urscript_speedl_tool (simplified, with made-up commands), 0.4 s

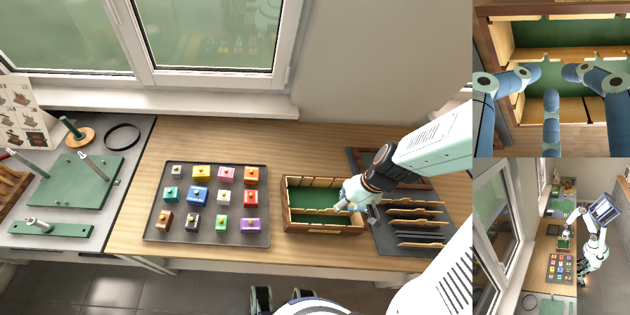R 343 610 255, -2 100 3, -83 -3 56, 25, tips 0 -21 147, 18 10 146, -18 10 146. Base. Head 3 54. Camera 709, 0 81 58, 100 0 0

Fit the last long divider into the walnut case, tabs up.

speedl(in_tool([-0.178, -0.196, -0.017, 0.04, 0.01, -0.02]), a=5)
rq_move(208)
set_thumb([0.000, 0.000, 0.000])
set_index([0.000, 0.000, 0.000])
set_middle([0.000, 0.000, 0.000])
set_base([0.000, 0.000, 0.000])
set_head([0.00, 0.00])
